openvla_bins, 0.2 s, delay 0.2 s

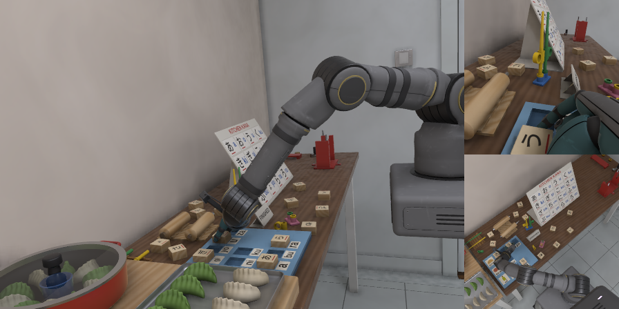R -25 208 968, -48 73 50, 54 -20 82, 23, tips 13 15 105, 13 63 105, 5 38 53. Base. Camera 404, -10 -98 -18

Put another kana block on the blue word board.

128 128 128 128 128 128 87 128 126 128 128 130 128 128 128 128 128 128 128
